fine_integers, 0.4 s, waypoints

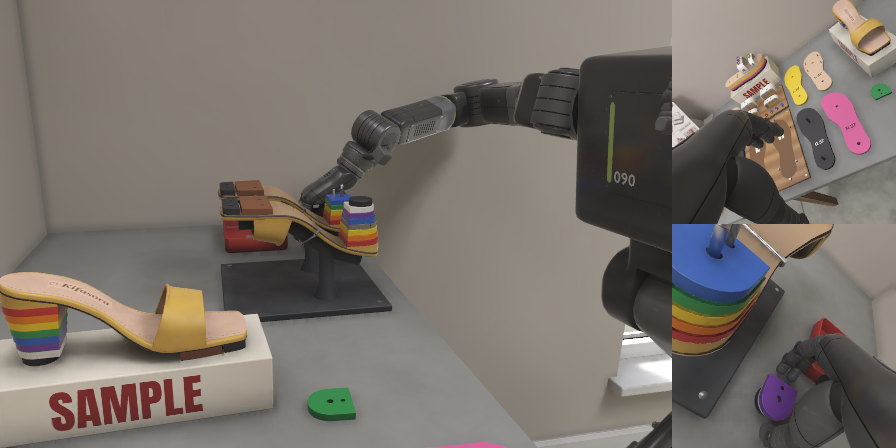R 387 -445 29, 0 0 -100, 99 -11 0, 55, tips 15 12 125, 24 82 125, 7 82 126, -10 40 66, -22 39 60. L 324 264 316, 0 0 -100, -100 0 0, 96, tips 15 12 123, 21 -106 124, 4 -106 125, -13 -107 122, -28 -104 102. Base. Camera 708 535 343, -32 -91 -27, -94 33 1
38732,-44541,2927,-23363,-20955,12,5508,1499,1161,12459,2395,8184,12547,666,8154,12571,-994,4026,6579,-2156,3876,5969,32423,26365,31575,22218,-22201,-20,9600,1506,1200,12308,2108,-10566,12423,400,-10620,12530,-1252,-10689,12155,-2813,-10437,10222,0,0,0

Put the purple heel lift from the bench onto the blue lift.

38733,-44516,2927,-23366,-20954,5,4447,1499,1661,12459,2395,7684,12547,666,7554,12571,-996,4025,6578,-2114,3884,5946,32423,26362,31574,22217,-22200,-17,9600,1506,1199,12309,2108,-10565,12424,400,-10619,12530,-1252,-10689,12154,-2813,-10437,10222,-6,3,0
